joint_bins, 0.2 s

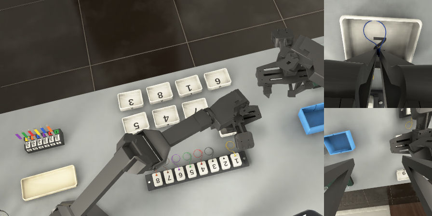R joints 52 13 68 -1 99 51, 323 -140 252, 2 0 -100, -1 100 0, 66. L joints 62 52 48 -1 81 -112, 334 -28 16, 1 1 -100, 12 -99 -1, 3. Camera -187 139 1228, 46 3 -89, -8 -99 -8

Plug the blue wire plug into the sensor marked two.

128 128 128 128 128 128 255 128 128 128 127 129 128 70
